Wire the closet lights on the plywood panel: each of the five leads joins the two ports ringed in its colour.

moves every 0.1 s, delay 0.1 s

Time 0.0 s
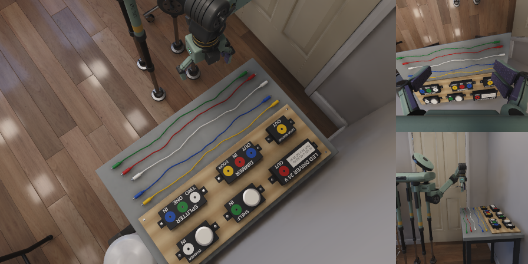C575 R500682346500600500589500547120e549657413

hold
B499498501
B498494502
B495489504
B493483506
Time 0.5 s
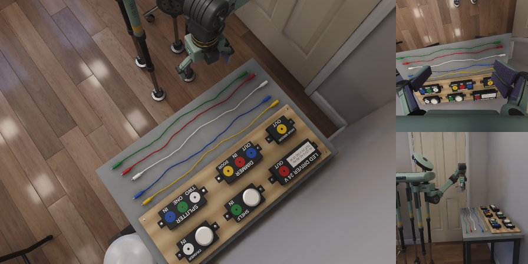C575 R500682346500600500588500547120e549657413

B491477508
B489472509
B487468511
B485465512
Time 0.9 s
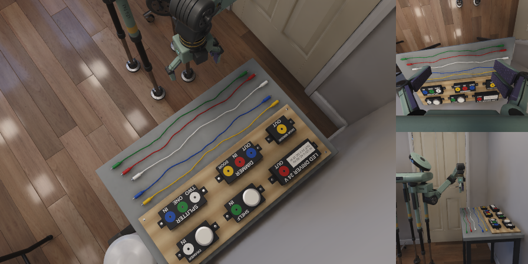C575 R492682346500600500587500549120e540657414

B484462513
B484460514
B483457515
B483457515
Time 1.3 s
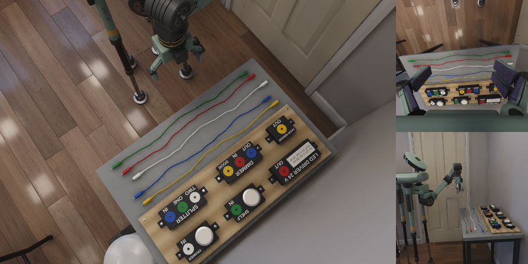C575 R479682346500600500585500553120e525657416

B483457515
B483458515
B484461514
B485463513
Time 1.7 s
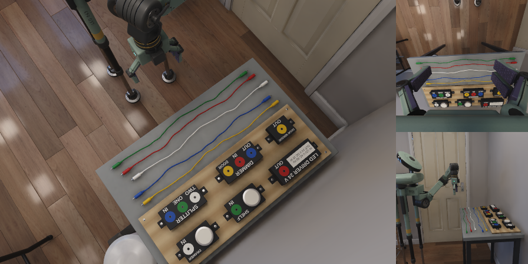C575 R465682345500600500583500556120e508657417

B486466512
B488469511
B490474509
B491479507
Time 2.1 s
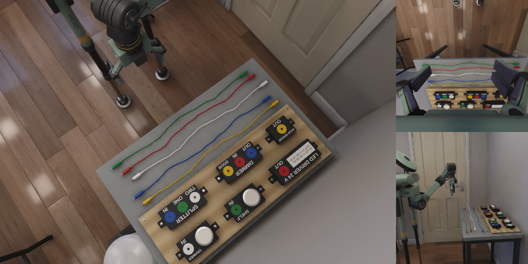C575 R455681344500600500581500559120e495657417

B493485505
B496490504
hold
hold
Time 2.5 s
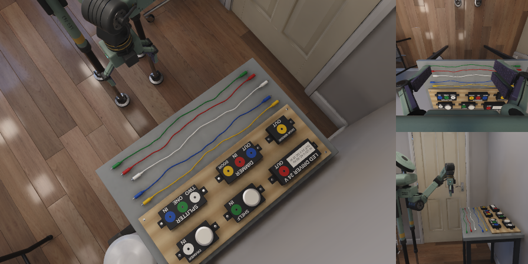C575 R450681344500600500580500560120e488657417

hold
hold
hold
R500503493500493500460
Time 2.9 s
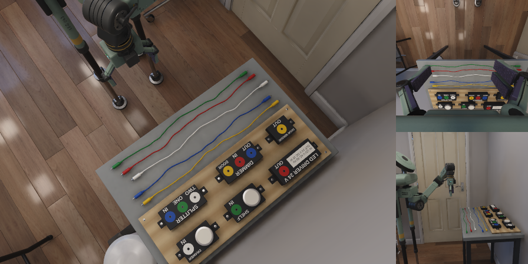C575 R451682344500600500580500560120e488657417

R500507486500485500460e500501489
R500510478500476500460e501504481
R500513472500469500460e501507475
R500514469499462499460e498504475
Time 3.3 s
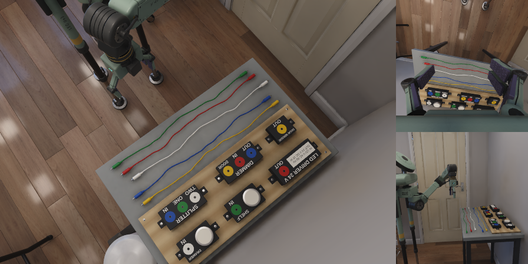C575 R451685337500600500561500579106e488657413

R499515467499456499460e496502474
R500515467500453499460e497505473
R501515468500453499462e498510471
R501515469499452499500e496508474
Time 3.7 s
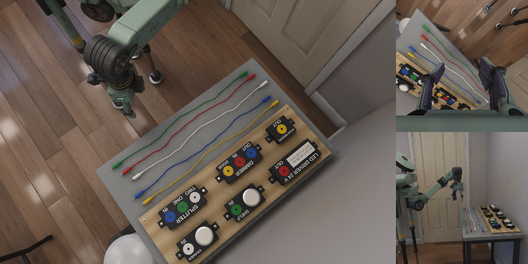C575 R451691323501600501502499600069e487659401

R501514471499452499500e495507476
R501513472499452499500e494505478
R502513473500453499500e492500481
R502512474500453500500e493505480
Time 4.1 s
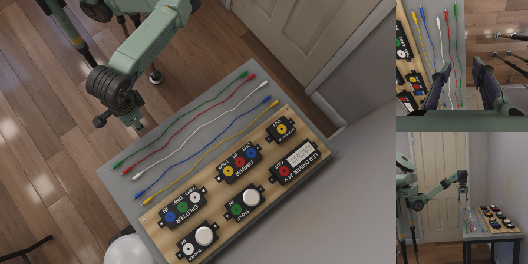C575 R451697310502600502436500577045e484662390

R502512475499453500500e494507480
R503514474500452499500
R503513475500452499500e490500483
R503513476500452500500e493509481
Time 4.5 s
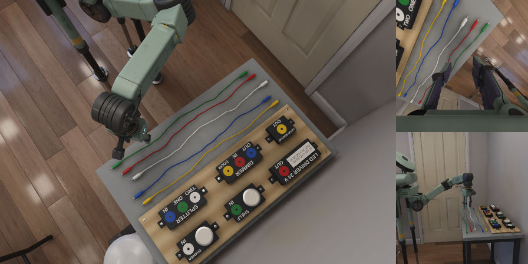C575 R452703299501600503402500518045e481664381

R503514476500452500500e494510482
R503514476500452500500
R502514477500452499500
R502514477500452500500
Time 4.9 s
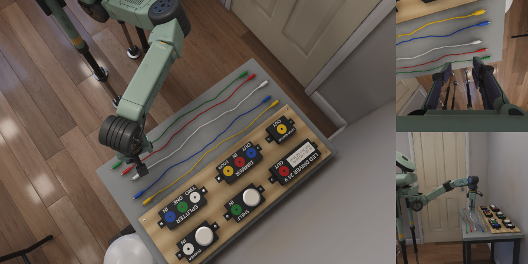C575 R453708289498600504414500450045e477666374

R503515476500452500500
R503516476500452500500
R501517476500453500500
R501518475499453500500
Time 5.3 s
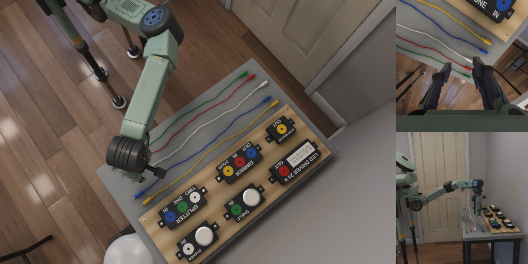C575 R454715279496600502467501406045e472668367

R501520474499453500500
R501521474499455500500
R500522474500459500500
R500523476500466500500
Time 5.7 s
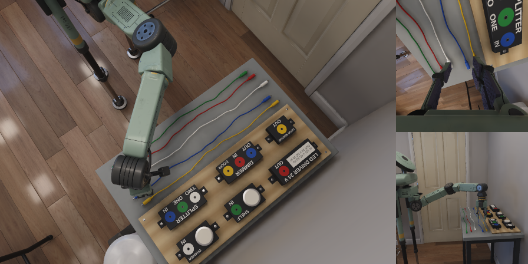C575 R455724268495600499533500406045e467671360

R499522480499476500500
R500520486499487500500
R500518491
R500511496
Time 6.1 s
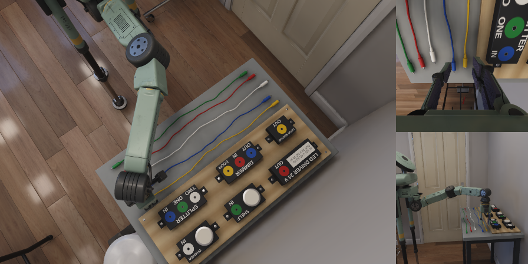C575 R455733260496600497560501420045e462677353

R500504498
hold
hold
hold
R501506499500500500476
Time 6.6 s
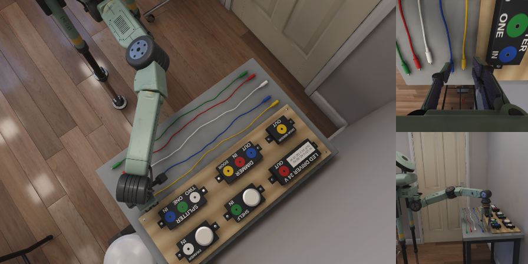C575 R455735260496600497560500420045e461679352

R502512498
R502515498
R501512499
R500510500500500499500
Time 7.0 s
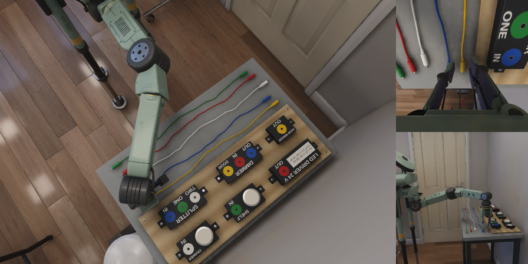C575 R455740259495600497560500420027e461681351

R500507500
R500504500
R500501500
hold
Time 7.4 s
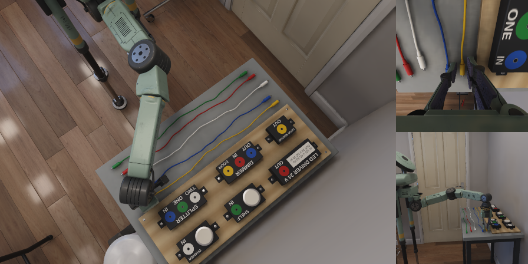C575 R455742259496600497560500420021e462682351

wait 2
R500502500500500501500
R500503500
R500504500
R500503500
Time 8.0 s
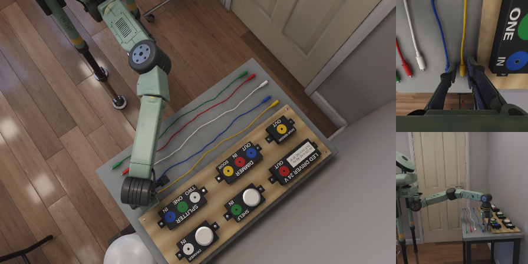C575 R455743259495600497560500420021e462683351

R500503500
R500503500
R500504500
R500500500
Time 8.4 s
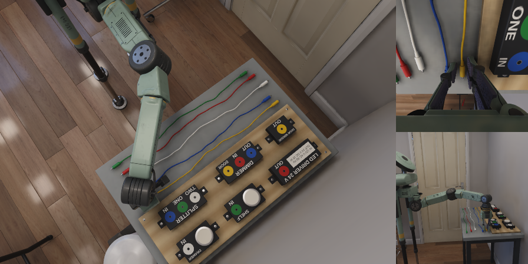C575 R455744259496600497560500420021e462683351

hold
hold
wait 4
R501500500499499500478
hold
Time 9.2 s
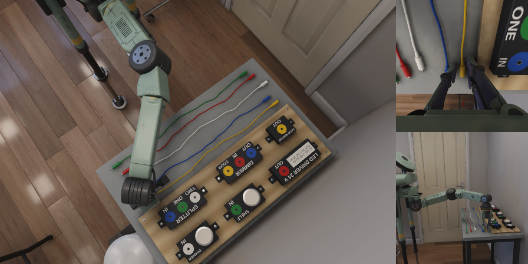C575 R455744259496600497560500420021e462683351

R500500500500500500500
hold
hold
hold
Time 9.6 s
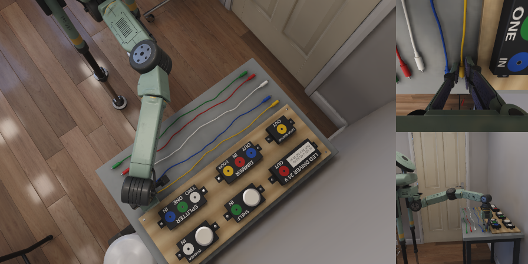C575 R455744259496600497560500420011e463683351

hold
hold
R502491500500501499500
R505480501501503498500
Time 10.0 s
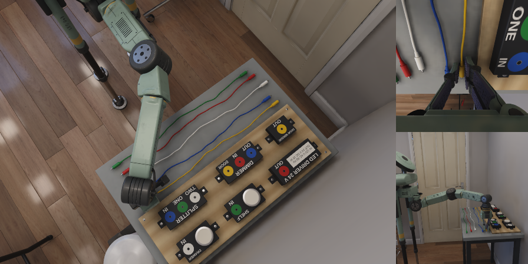C575 R455744259496600497560500420010e463683351

R511469505504509494500
R518464508507515489500
R527465511509520484500
R533469514509523480500
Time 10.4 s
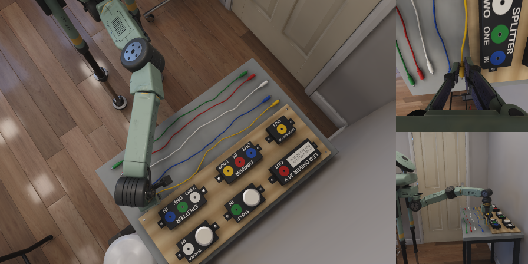C575 R461730261507600503546499411010e458678350

R537474515508525478500
R537479516506526477500
R537485516504526477500e524479528
R537489516501525478500e535487534
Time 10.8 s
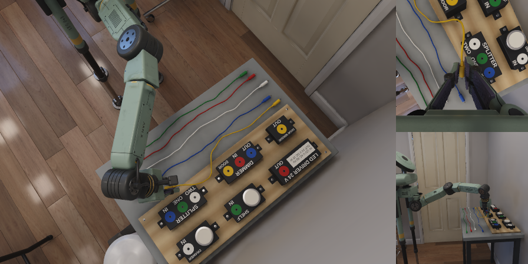C575 R477720268540591504510500401010e458669354

R538492515499525479500e541495539
R538495516497525479500e544502544
R540498516495525478500e547511550
R542500516493525479500e548520554
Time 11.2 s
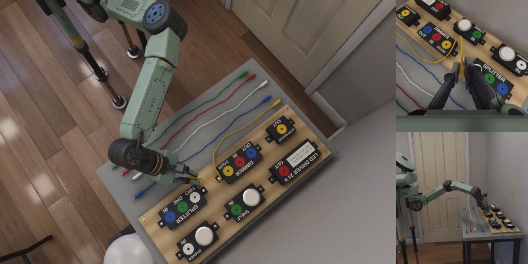C575 R493717274565574481473500404010e474667370

R543504515492523481500e545527557
R542507513490522483500e537526557
R539512509491519486500
R533515506492515489500
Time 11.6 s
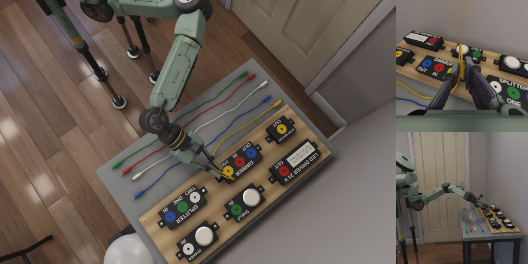C575 R511719280571551451443500418010e493676394

R524517502495510493500
R515515499497506497500
R508509498
hold
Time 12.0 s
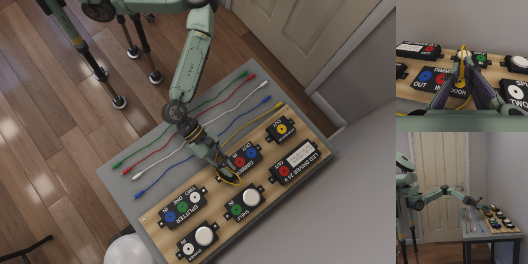C575 R520725281567541438432500426010e498683405

hold
R500500500
R500500500500500499500
hold
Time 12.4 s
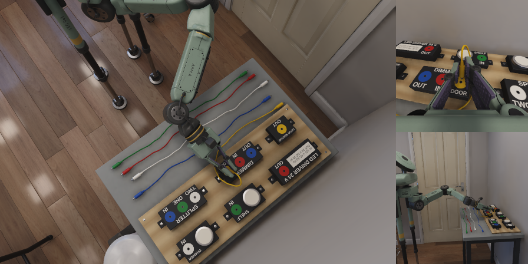C575 R521725281567541438432500426010e499684405

hold
hold
R500504501
R501508501
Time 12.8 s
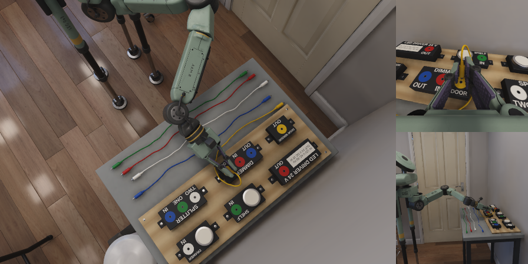C575 R521726281567540438432500426010e499684405

R501509501499500501500
R500508500
R500507500500500500500
R499505501
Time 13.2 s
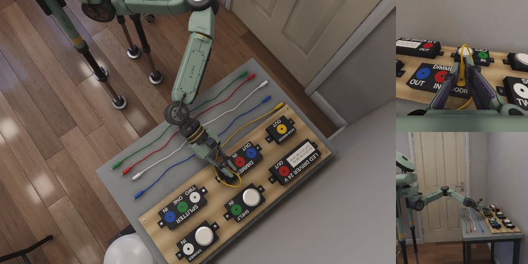C575 R521729281567541438432499426010e499687406

R497504502
R496503504
R494504505
R494505505
